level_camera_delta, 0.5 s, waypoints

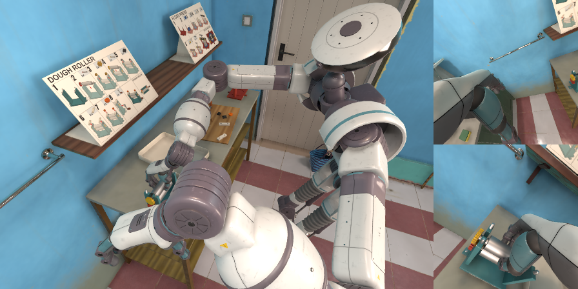R -250 860 683, 0 100 1, -92 0 38, 33, tips 22 31 153, 34 84 154, 9 85 155. L -137 501 222, 0 100 0, 100 0 -1, 119, tips 21 14 152, 30 -130 154, 6 -130 154. Base. Camera 1796, 0 67 75, 100 0 0

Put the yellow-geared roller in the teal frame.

R500501500500501500502t500499500i500501500m500501500 L500500500500500500500 B500500500
